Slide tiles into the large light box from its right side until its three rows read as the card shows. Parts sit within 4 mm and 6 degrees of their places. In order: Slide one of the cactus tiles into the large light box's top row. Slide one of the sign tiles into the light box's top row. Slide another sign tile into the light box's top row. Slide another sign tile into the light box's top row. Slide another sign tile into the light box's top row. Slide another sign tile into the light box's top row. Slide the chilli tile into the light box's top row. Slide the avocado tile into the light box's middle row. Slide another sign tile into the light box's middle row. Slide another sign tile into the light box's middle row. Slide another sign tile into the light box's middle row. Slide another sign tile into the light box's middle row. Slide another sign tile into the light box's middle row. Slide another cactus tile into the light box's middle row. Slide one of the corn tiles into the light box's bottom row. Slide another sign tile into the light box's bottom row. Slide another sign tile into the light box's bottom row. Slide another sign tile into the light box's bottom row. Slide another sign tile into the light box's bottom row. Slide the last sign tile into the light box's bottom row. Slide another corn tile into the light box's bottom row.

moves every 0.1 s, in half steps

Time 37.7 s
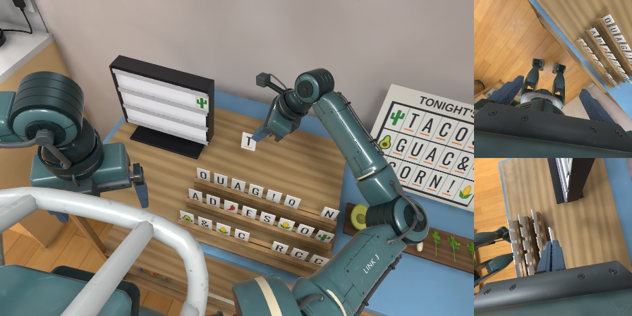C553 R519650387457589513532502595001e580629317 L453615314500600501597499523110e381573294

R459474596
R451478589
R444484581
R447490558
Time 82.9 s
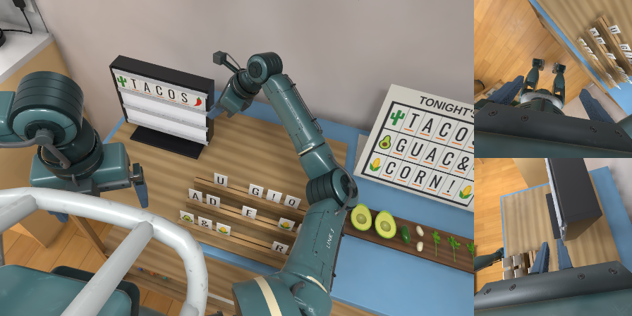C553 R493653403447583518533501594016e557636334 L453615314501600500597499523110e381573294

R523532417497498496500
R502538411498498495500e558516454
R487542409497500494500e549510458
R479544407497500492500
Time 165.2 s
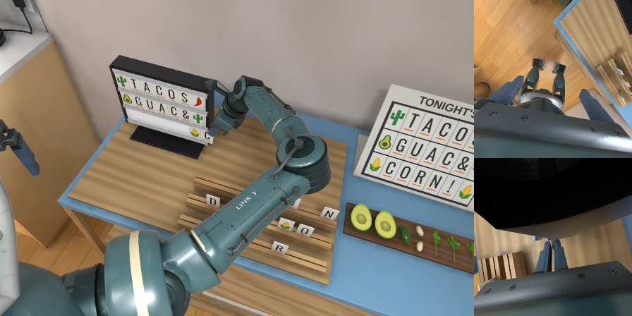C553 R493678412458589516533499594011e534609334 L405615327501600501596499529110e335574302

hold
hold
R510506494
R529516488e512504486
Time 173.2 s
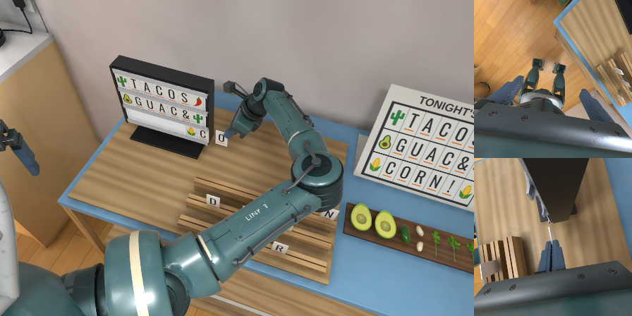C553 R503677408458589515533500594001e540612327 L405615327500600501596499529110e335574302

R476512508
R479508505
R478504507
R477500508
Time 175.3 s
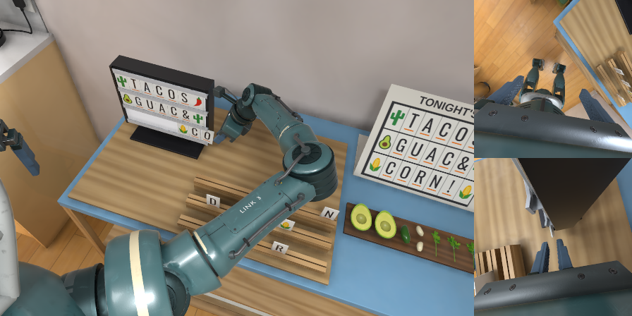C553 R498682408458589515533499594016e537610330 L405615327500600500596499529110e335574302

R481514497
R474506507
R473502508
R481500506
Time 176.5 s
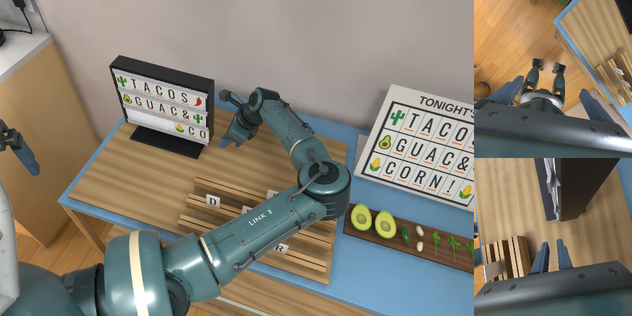C553 R503678401458589516533499594016e544614321 L405615327501600500596499529110e335574302

R565476424
R559484418e523628417
R556488414500500500500e506618424
R558492411e496598426
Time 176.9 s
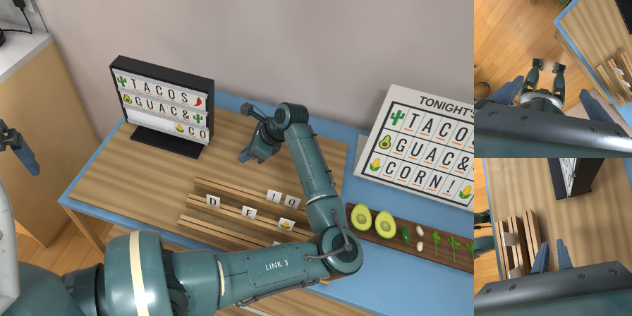C553 R516674384457589516533499595016e550640302 L405615327501600500596499530110e335574302

R556494407e490578429
R552498405e488560428
R549502406e493534424
R548504405e495514416
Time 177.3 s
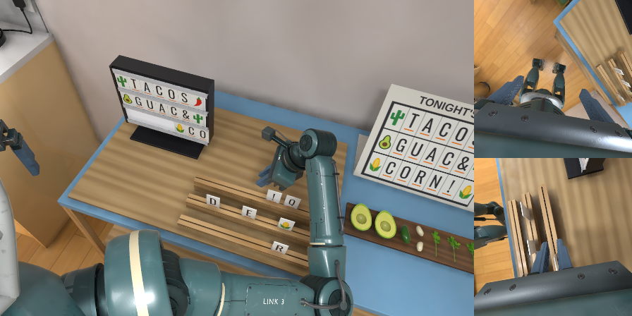C553 R527673364457589516533499594016e547654286 L405615327501600500596499530110e335574302

R544506403e491506414
R544510403e484514419
R544514403
R540520406
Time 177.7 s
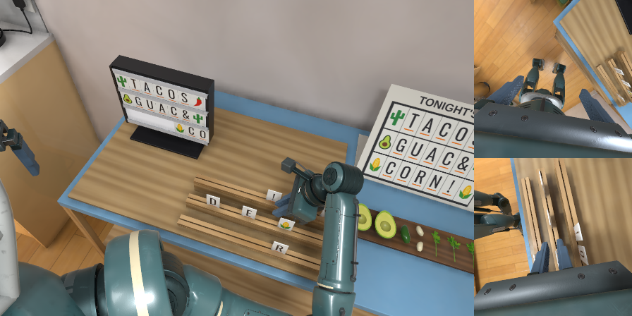C553 R537675343457589516533499594016e544657268 L405615327501600500596499530110e335574302

R537526413
R528532434
R518532457
R508520481
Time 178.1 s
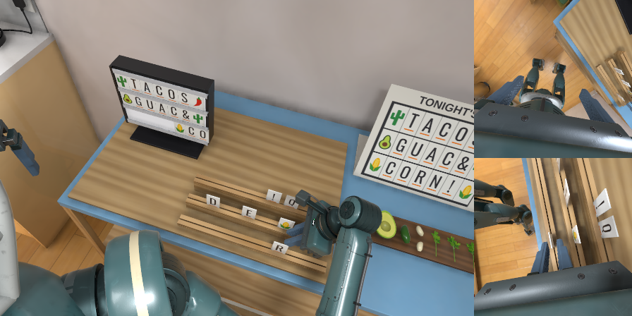C553 R542681328457589515533499595016e537662257 L405615327501600500596499529110e335574302

R501508494498500499500
R500500500
hold
hold
hold
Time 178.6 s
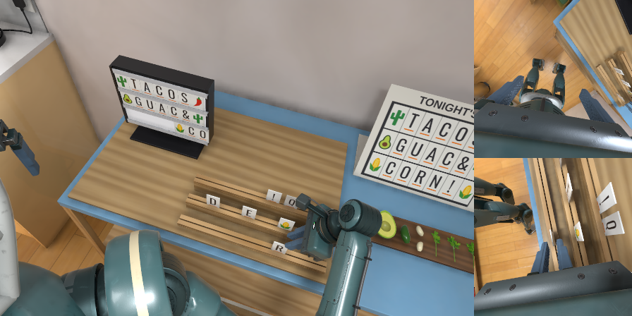C553 R543682327457589515533500595016e537662256 L405615327501600501596499529110e335574302

R501518498
R499534497499500502500
R499536497
R500528500
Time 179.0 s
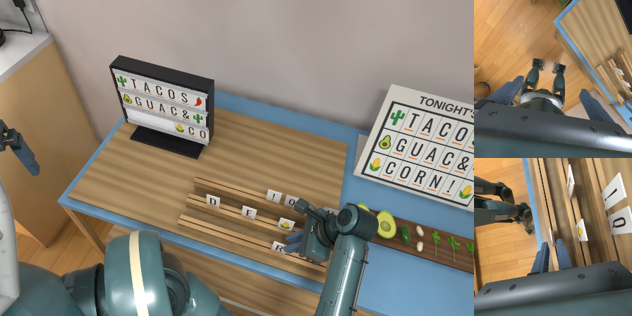C553 R543688327457589514533501595016e536663255 L405615327501600501596499529110e335574302

R500516500
hold
hold
hold
R500500500500500500484
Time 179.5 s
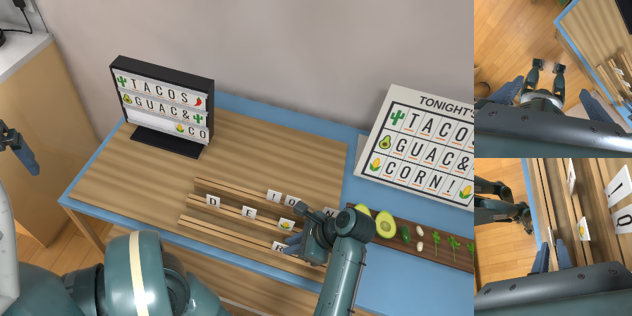C553 R543690327457589514533501595016e535664255 L405615327501600501596499529110e335574302

hold
hold
hold
hold
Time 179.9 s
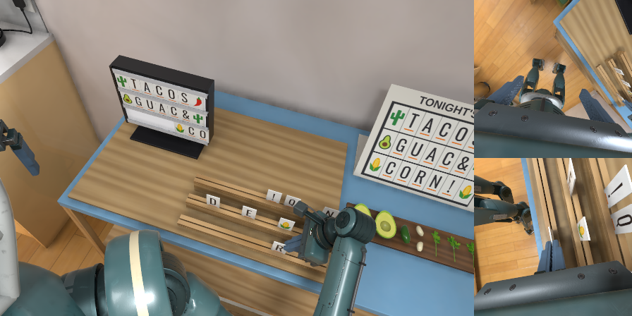C553 R543690327457589514533500595001e535664255 L405615327501600501596499529110e335574302

hold
R500486500
R500464500
R496438512
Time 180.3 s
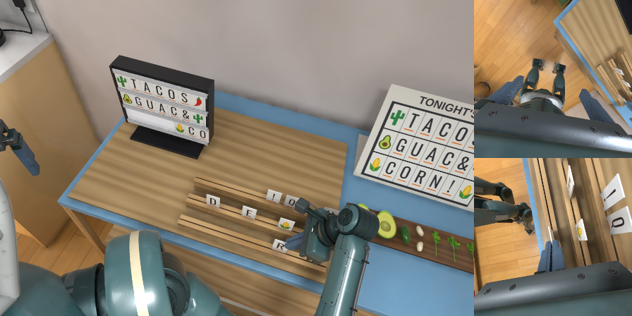C553 R543685327457589515533500595001e536663255 L405615327501600501596499529110e335574302

R493418530
R487418554498500499500e541462555
R479428575e544456571
R474444588e539458577
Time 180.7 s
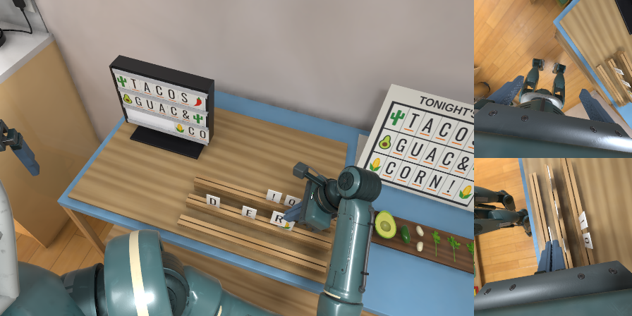C553 R539668340457589514533501595001e544655267 L405615327500600501596499529110e335573302

R471458598e531460582
R468470603e526456584
R466480604e520452578
R463488605503500499500e514448575
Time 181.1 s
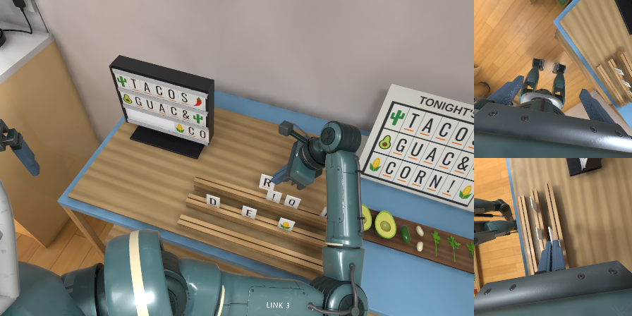C553 R532662363457589514532501595001e550645285 L405615327500600501596499529110e335574302

R461494604
R458502605
R457510604
R452518599
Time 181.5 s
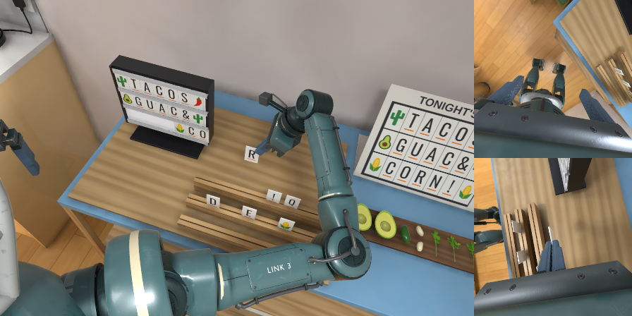C553 R523663385458590514532500595001e551632302 L405615327500600501596499529110e335574302

R448524595
R442532589
R437544580
R441548564502502501500e462448568
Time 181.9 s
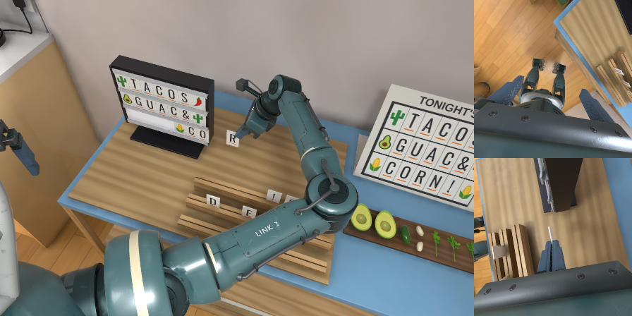C553 R511671403458590514532500595001e545618319 L405615327500600501596499529110e335573302

R452544540e469458547
R468530522e481480528
hold
hold
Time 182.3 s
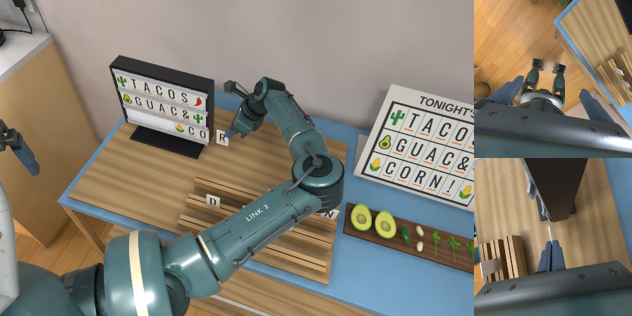C553 R505676408458590515533499594001e540612327 L405615327500600501596499529110e335573302

hold
hold
R489508503
R478516507
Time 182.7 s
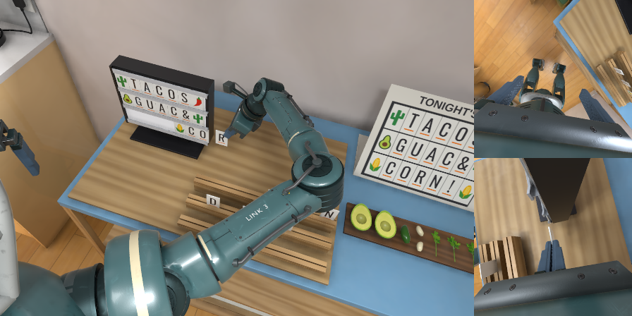C553 R504677408458589516533499594001e540612327 L405615327500600501596499529110e335573302

R476514508e487488516
R478508507e487482511
R478502507
R478500507
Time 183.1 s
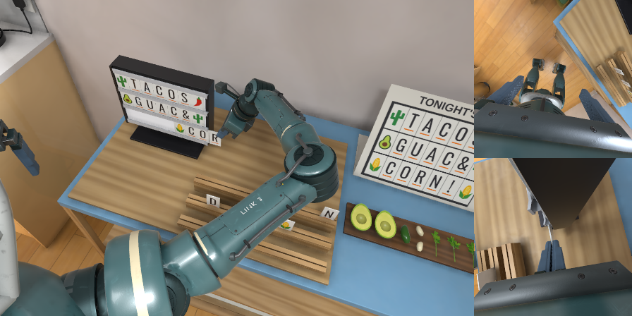C553 R499678410458589516533499594001e537609330 L405615327501600501596499530110e335574302

R477500508
R477500508
R476500508
R478502507
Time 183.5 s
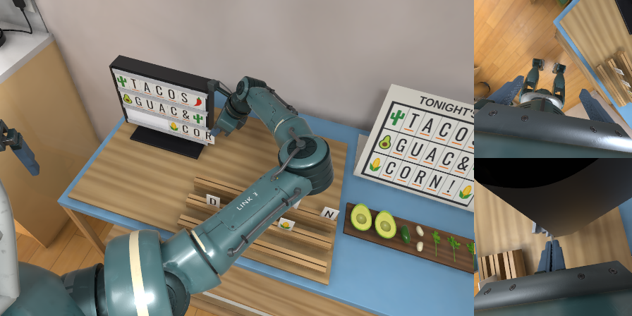C553 R494678412458589516533499594001e535608333 L405615327501600501596499529110e335574302

R486502504
hold
hold
hold
R502502501500500500515
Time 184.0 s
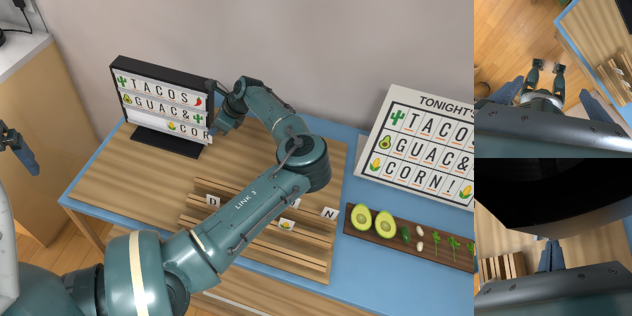C553 R492678412458589516533499594001e534608333 L405615327501600501596499529110e335574302

hold
hold
R500498500
R509504496
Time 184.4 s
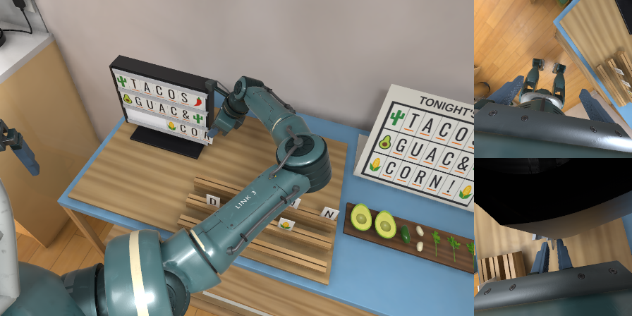C553 R493678412458589516533499594016e534608334 L405615327501600501596499529110e335574302

R529514488
R532522483
R518524478
R495520484
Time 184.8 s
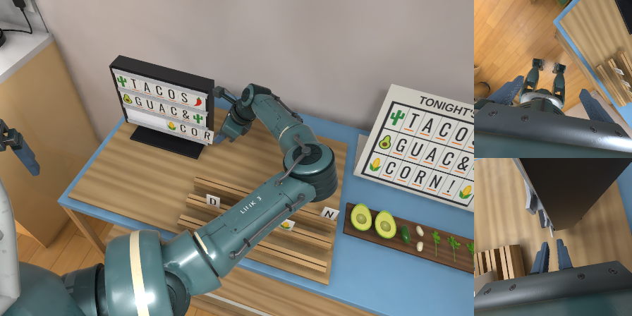C553 R498682409458589516533499594016e537610330 L405615327500600501596499529110e335574302

R481512497
R475508505
R473504508
R481500506
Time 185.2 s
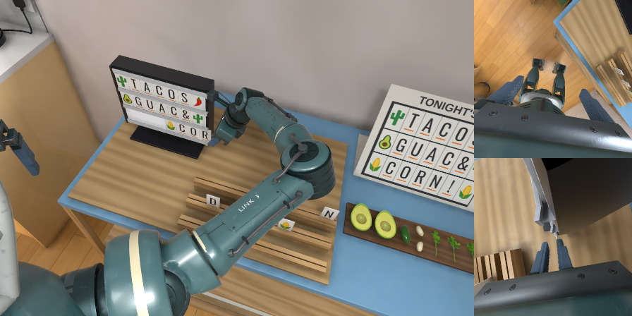C553 R493684409458589516533499594016e536610332 L405615327501600501596499529110e335574302

R492498503
R497500501499500502500
R500500500
hold
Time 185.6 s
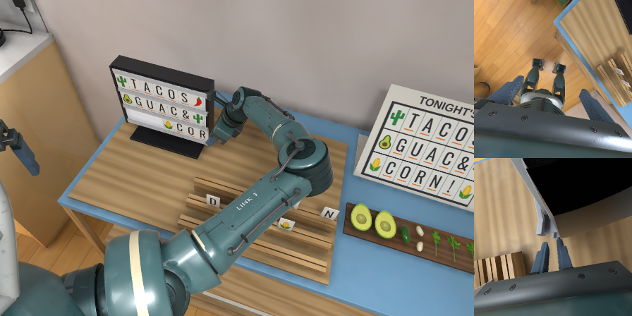C553 R492684409457589515533499595016e535610333 L405615327501600501596499529110e335574302

hold
R523496492
R549494480
R573492464
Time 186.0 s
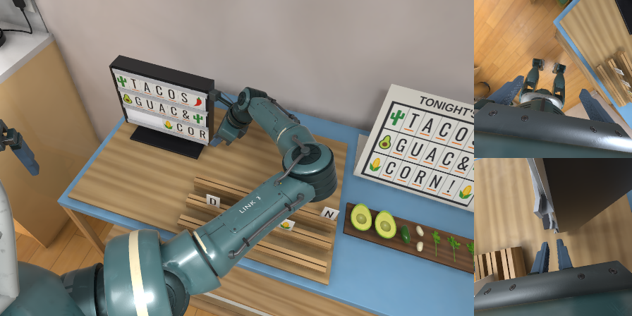C553 R497683407457589515533499595016e538611329 L405615327501600500596499529110e335574302

R588490454
R591488446501500498500
R592486442
R590486441
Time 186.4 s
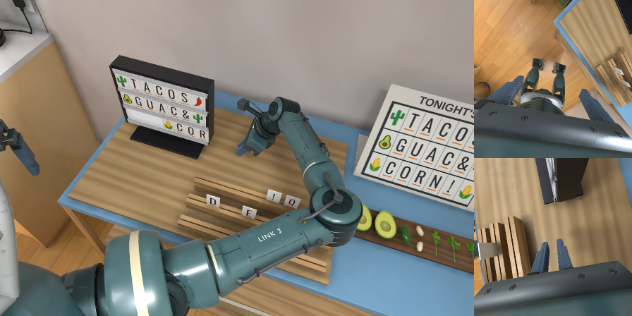C553 R516681396458589516533499594016e548623313 L405615327501600500596499529110e335574302

R591486439
R590484437e507570443
R588484436
R589484434
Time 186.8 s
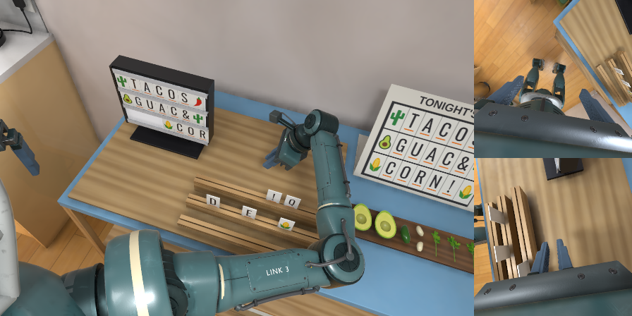C553 R535678382457589516533499594016e550640300 L405615327501600500596499529110e335574302

R589484434
R587484433
R587484433e500512470
R588486431e505494469
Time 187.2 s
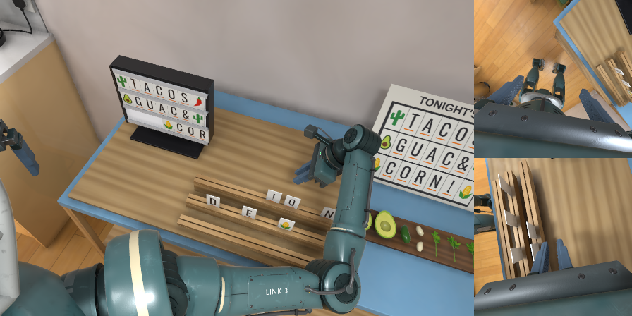C553 R553674367457589515533500594016e550646292 L405615327501600500596499529110e335574302

R586488432e507484470
R586490432e505486478
R582492435e504486484
R565502446e503492490
